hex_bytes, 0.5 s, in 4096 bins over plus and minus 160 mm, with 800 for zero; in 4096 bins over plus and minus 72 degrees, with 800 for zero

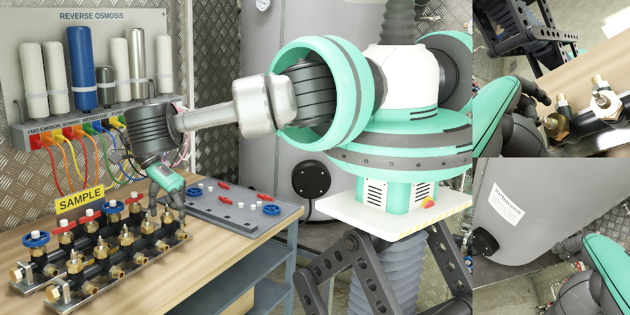R 449 111 1272, 0 100 -1, -13 1 99, 96, tips 15 -12 123, 21 106 124, 4 106 125, -13 107 122, -28 104 102. L -172 513 1033, 0 100 0, -90 0 44, 49, tips 15 -3 124, 15 -90 125, 6 -43 74, -10 -41 65, -22 -40 59. Base. Camera 597, 0 32 95, 100 -1 0

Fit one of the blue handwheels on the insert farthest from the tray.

80080080080080080000080080080080080080080080080080080080080080080067D71167480080076A7E4800800800800800800800800800800800800800800800800800800
